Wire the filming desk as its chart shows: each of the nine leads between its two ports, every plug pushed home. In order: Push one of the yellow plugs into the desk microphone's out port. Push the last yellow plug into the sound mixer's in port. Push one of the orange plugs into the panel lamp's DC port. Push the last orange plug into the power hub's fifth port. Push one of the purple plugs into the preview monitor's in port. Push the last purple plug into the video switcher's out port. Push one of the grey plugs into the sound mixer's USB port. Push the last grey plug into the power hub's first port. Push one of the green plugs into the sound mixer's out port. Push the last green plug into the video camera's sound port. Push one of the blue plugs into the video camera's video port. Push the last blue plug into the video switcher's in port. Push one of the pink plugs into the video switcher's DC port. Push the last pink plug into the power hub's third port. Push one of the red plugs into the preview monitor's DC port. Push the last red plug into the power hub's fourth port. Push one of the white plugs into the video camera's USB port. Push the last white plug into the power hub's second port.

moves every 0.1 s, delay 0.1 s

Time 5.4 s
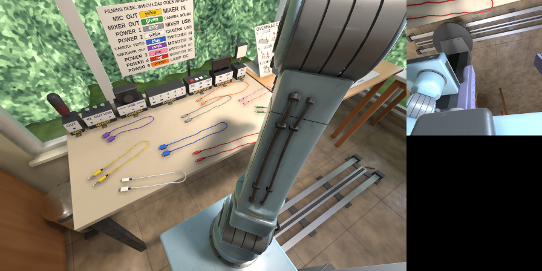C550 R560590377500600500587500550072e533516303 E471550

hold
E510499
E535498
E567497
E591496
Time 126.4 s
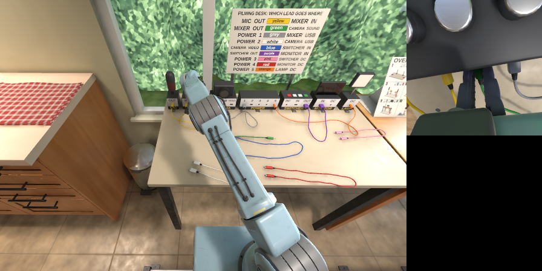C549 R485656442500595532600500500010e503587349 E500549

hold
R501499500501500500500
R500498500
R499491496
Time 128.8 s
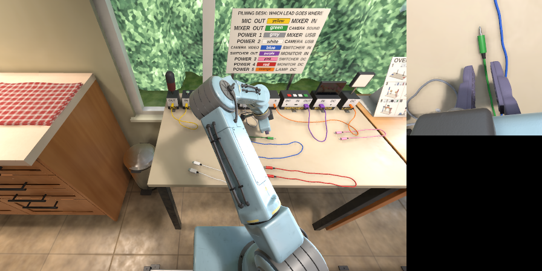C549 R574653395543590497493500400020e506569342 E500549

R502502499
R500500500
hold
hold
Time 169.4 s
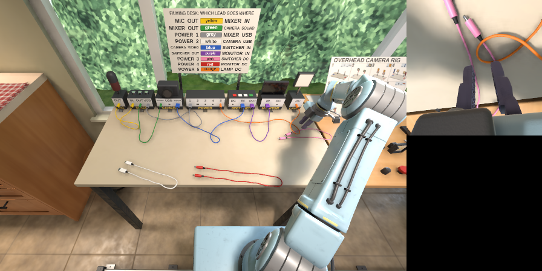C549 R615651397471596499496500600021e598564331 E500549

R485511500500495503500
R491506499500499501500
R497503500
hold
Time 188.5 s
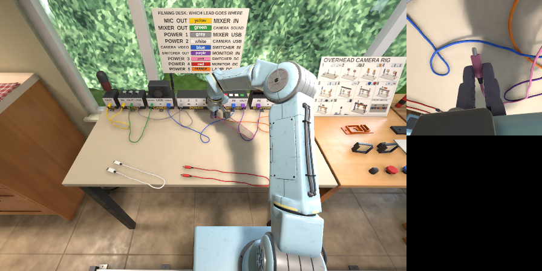C549 R508648412494600507575500566011e553561346 E500549

R466506524511535506500
R466508525512534505500
R469509526512531503500
R477512530510523501500
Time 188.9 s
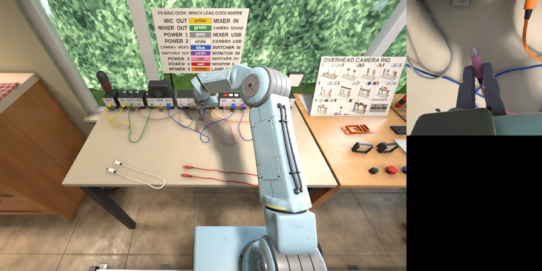C549 R493651423495596526598500519011e538564348 E500549

R486513534507515500500
R494511528503508500500
R498508519
R501504510
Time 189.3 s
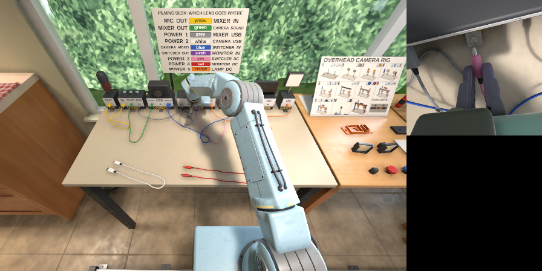C549 R487656435500594534600500499011e525575352 E500549

hold
hold
hold
R500500500501500500500
R499499501502500500500
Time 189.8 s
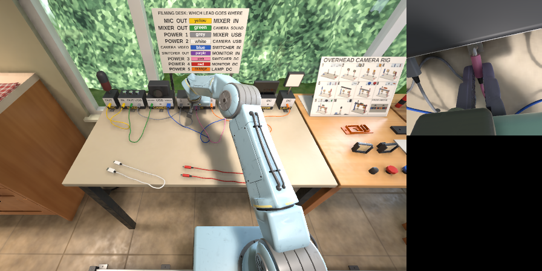C549 R487656437500594534600500499011e525578353 E500549

R498498502503499500500
R499498504
R500499504
R500500505
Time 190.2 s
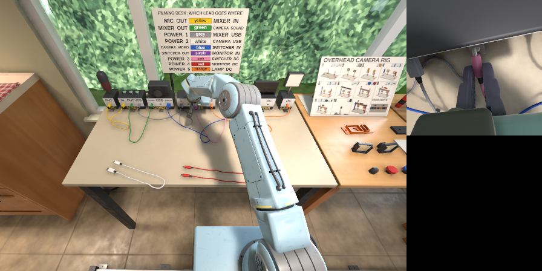C549 R487656438500593537600500500011e524577353 E500549

R500500505
R500500505
R500499506
R500499507
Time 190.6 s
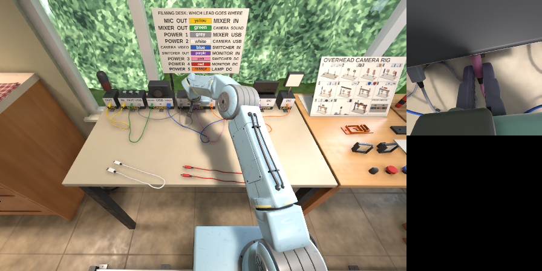C549 R487656439500593537600500500011e524580354 E500549

R500499508
R500499509
R500500509
R500499506
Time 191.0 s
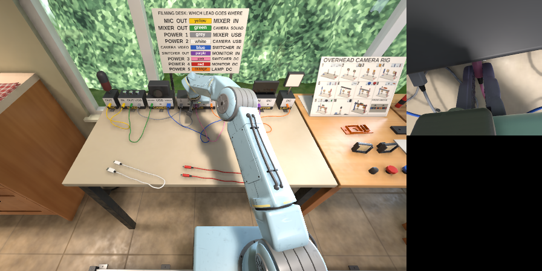C549 R487656441500593536600500500010e523582355 E500549

hold
hold
R500499504
R500500502502499501510
R500499501
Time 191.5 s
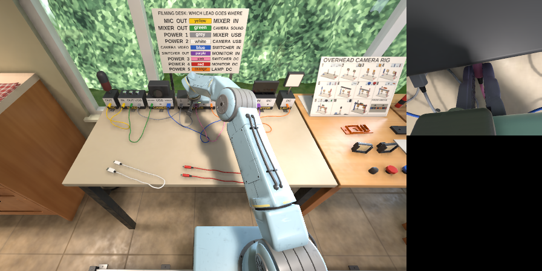C549 R487656441500593536600500500010e523582355 E500549

R500500501501500500500
R500500500
R500499499
R500492496
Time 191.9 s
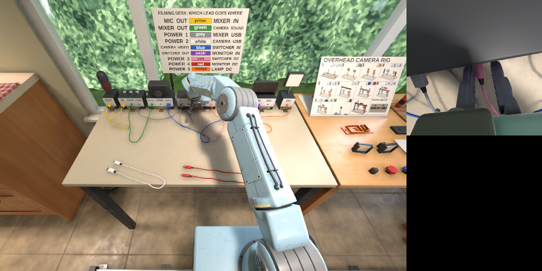C549 R487656441500593537600500500021e524581354 E500549

R499483490
R498476476499499500500
R499475462498495500500
R499485450493484499500e523460482
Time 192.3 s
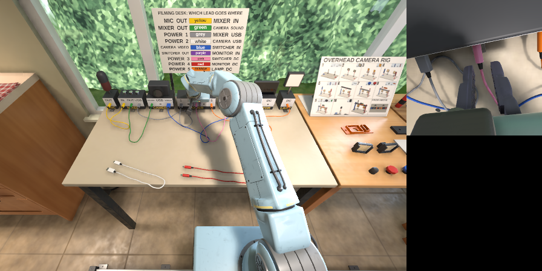C549 R486649436499593537600500501021e525573351 E500549

R499497442489473498500e530471488
R499504439488468497500e528476488
R498504436490467496500e523479488
R497504437493466496500
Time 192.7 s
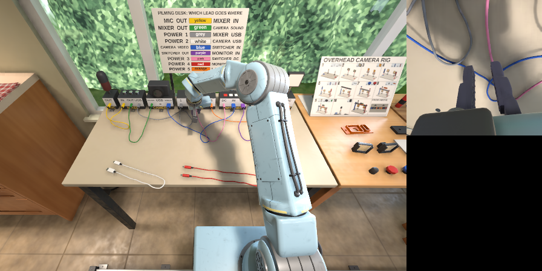C549 R486646415492596526596500529021e536557344 E500549

R498504437496465498500
R498504437499465500500
R498504437502466503500
R498504438503467506500
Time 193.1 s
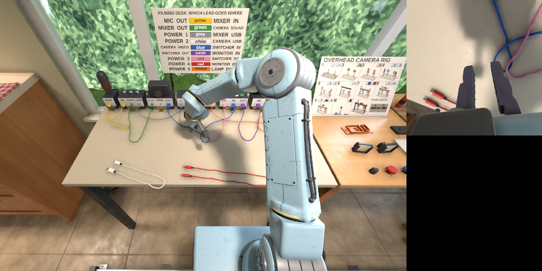C549 R485647384486598513564499577021e544548337 E500549

R498505439503468508500e525490489
R498510444503474508500
R498514452502481507500
R498514466500490504500
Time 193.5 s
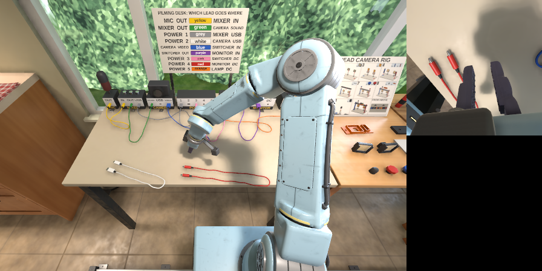C549 R484650358471595508525499597021e551542331 E500549

R500511480
R499506490
hold
hold
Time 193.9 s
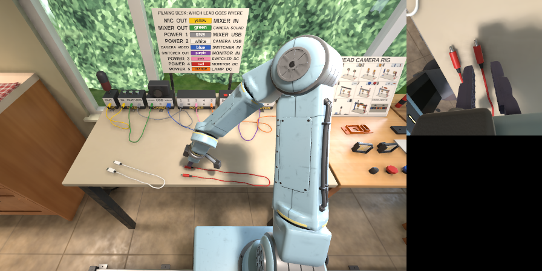C549 R484654348467594506516500599021e547540329 E500549

hold
R497508500500497500500
R495517500500495500500
R496519500
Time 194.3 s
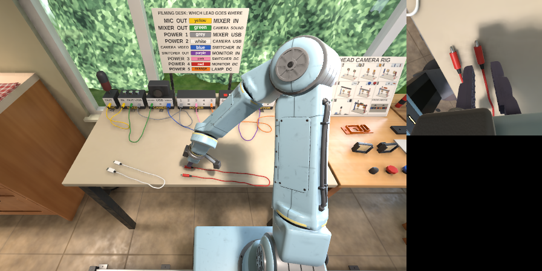C549 R483656347467594505514500599021e546541330 E500549

R499516500
R500512501
R500509503500500500479
R501504502
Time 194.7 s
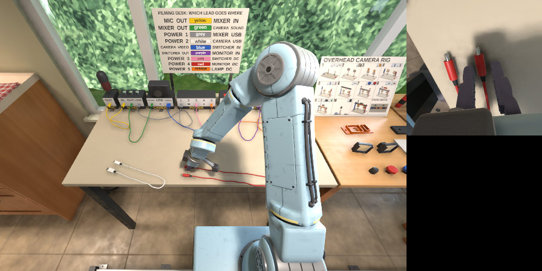C549 R483662347467594504512500599021e539544333 E500549

hold
R500500500
hold
hold
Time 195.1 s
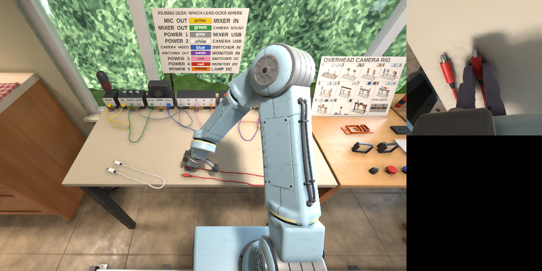C549 R483664348467594504512500599010e538545334 E500549

R500499500
R500491500
R502481501
R509471506500503499500
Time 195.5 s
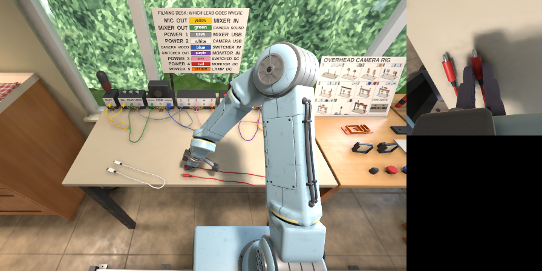C549 R483661348467594504512500599010e540544333 E500549

R518465513499507497500
R531470523499513495500
R542480531498517494500
R548489535497519494500
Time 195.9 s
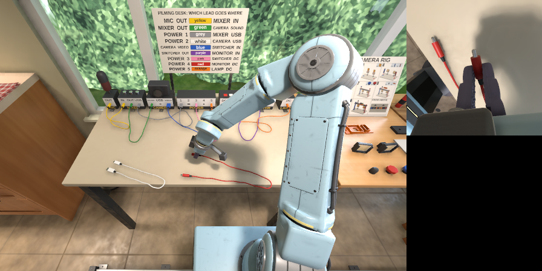C549 R493648356473596508526499597010e555540328 E500549

R550495536497520494500e523502497
R549499536497520494500e519505501
R549501537497520494500e516507503
R550501537497519495500
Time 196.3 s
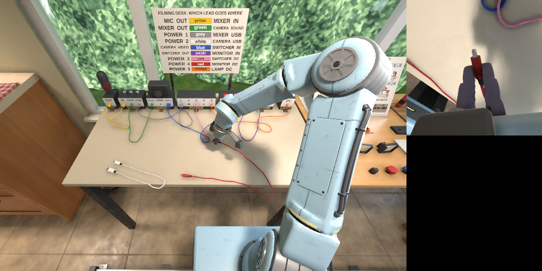C549 R512646370483598510550500586010e566540326 E500549

R550501537498519497500
R549501536499520498500
R548502536500520499500
R549501537502520501500
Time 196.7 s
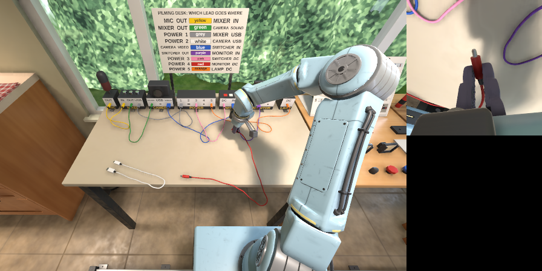C549 R536647388491599510576500565010e573544328 E500549

R550501537504520502500
R549501536505520502500e520515505
R548501536506520502500
R549502537507520502500
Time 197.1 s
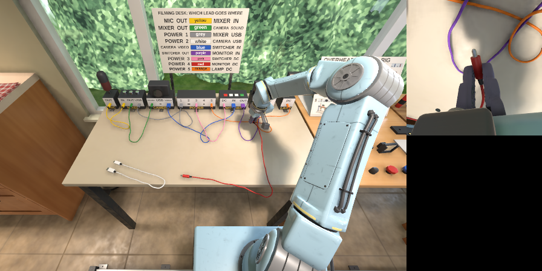C549 R558647404493598518592500538010e581551330 E500549

R549504537508519502500
R547509537507518501500
R543511536507517501500
R531513537506513500500
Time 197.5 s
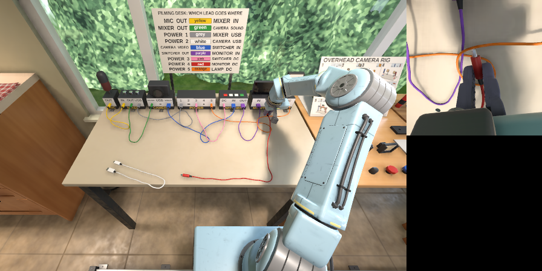C549 R579650421497596529599500511010e587559334 E500549

R519514537504508500500
R506511530
R501507520501501499500
R499503510
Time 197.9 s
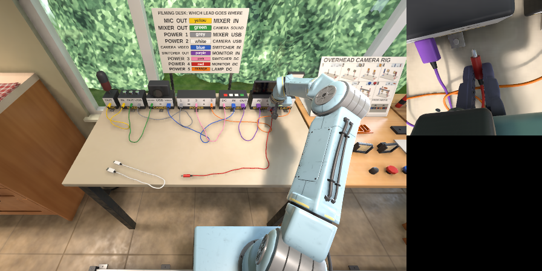C549 R587655434499594533600501500010e588572342 E500549

R499502503500500500500
hold
hold
hold
R499499502
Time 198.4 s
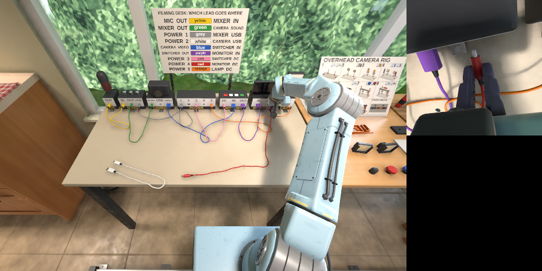C549 R587656436500594534600500500010e587575344 E500549

R499499505501499500500
R499500506
R499501505
R499500505
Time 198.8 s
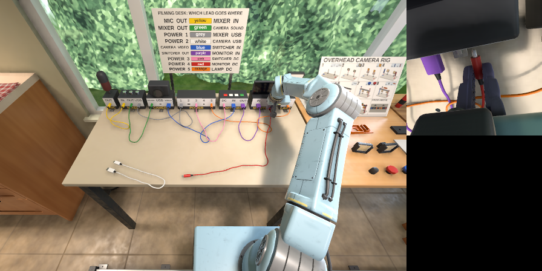C549 R586656438500594535600500501010e586576345 E500549

R500500505
R501500505
R500500506
R499499507
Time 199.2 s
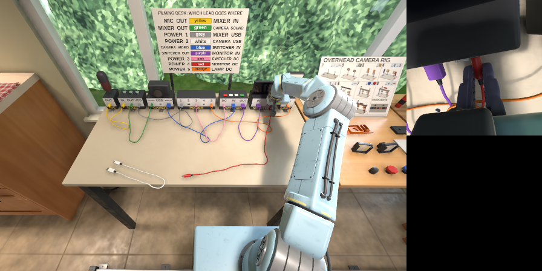C549 R586656440500594534600500500010e585578347 E500549

R499499508
R499499509
R499499510
hold
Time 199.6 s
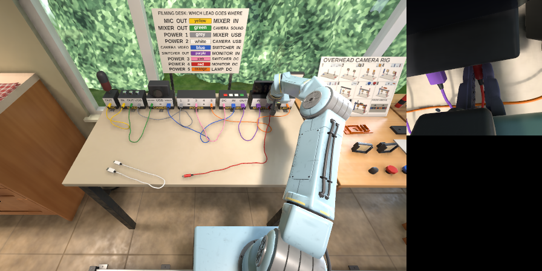C549 R586656442500594533600500500010e584580348 E500549

hold
R499499504
R499499502502500500510
R498499501
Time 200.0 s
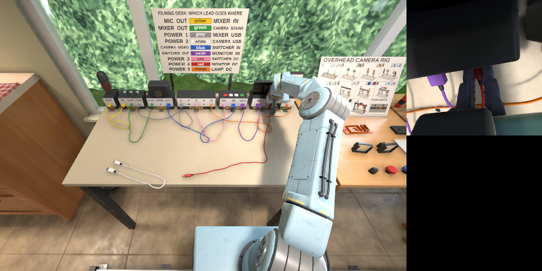C549 R586656442500594533600500500010e584580348 E500549

hold
hold
R501499499
R500492496
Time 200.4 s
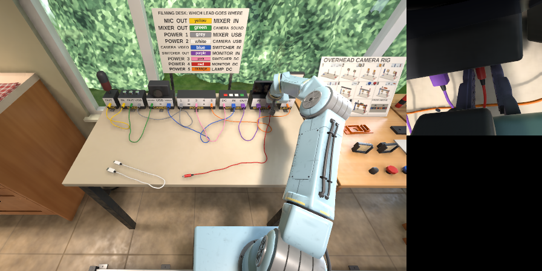C549 R586656442500594535600500500020e584579348 E500549

R498483490500499500500e505483490
R497476476499498500500e510470480
R498475462498495500500
R492484451493484499500
